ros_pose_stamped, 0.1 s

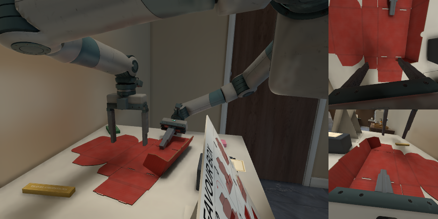R 553 -137 18, -15 89 -42, 99 17 1, 0. L 551 75 113, -3 -1 -100, -94 -35 3, 110. Base. Camera 55 575 393, 55 -80 -23, -82 -57 2
right_pose: {position: {x: 0.5526, y: -0.1366, z: 0.0184}, orientation: {x: -0.542, y: -0.646, z: -0.350, w: 0.407}}
right_gripper: {position: 0.0000}
left_pose: {position: {x: 0.5507, y: 0.0748, z: 0.1132}, orientation: {x: 0.820, y: -0.572, z: -0.007, w: 0.013}}
left_gripper: {position: 0.1097}
base: {forward: 0.0000, left: 0.0000, turn_left: 0.000}

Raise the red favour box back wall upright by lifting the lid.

right_pose: {position: {x: 0.5480, y: -0.1388, z: -0.0021}, orientation: {x: -0.553, y: -0.654, z: -0.332, w: 0.395}}
left_pose: {position: {x: 0.6243, y: 0.0999, z: 0.1089}, orientation: {x: 0.849, y: -0.529, z: -0.010, w: 0.018}}
base: {forward: -0.0001, left: 0.0000, turn_left: 0.000}
